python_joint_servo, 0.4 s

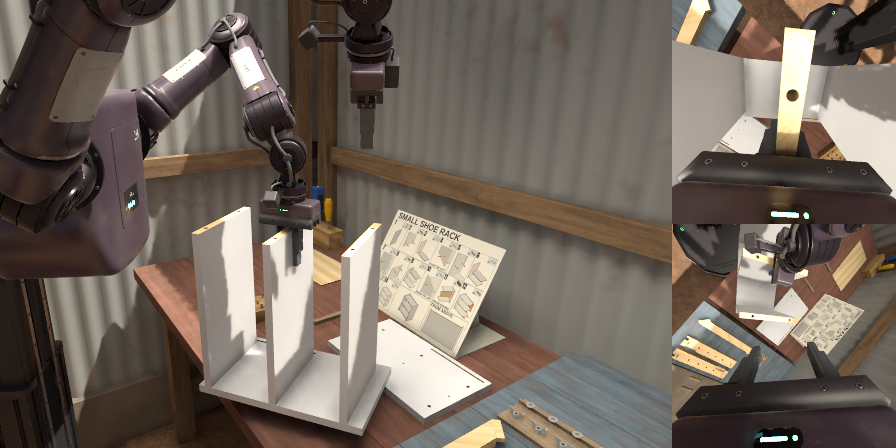R joints 147 25 -121 84 -60 57 -5, 527 -57 609, 9 39 -91, 20 89 41, 66. L joints 131 20 -124 119 -56 25 -114, 402 70 339, 0 1 -100, -88 47 0, 16. Torso joints 811. Base. Camera 372 -854 711, 12 94 -31, 99 -13 1
right.servo_j([2.560, 0.430, -2.112, 1.468, -1.049, 0.998, -0.087])
right.gripper.move(0.066)
left.servo_j([2.294, 0.347, -2.173, 2.069, -0.983, 0.443, -1.988])
left.gripper.move(0.016)
torso.move(0.811)
base.move(0.000, 0.000, 0.000)

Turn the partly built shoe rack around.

right.servo_j([2.560, 0.437, -2.108, 1.478, -1.048, 0.992, -0.084])
right.gripper.move(0.065)
left.servo_j([2.327, 0.297, -2.182, 2.043, -0.942, 0.483, -2.251])
left.gripper.move(0.000)
torso.move(0.813)
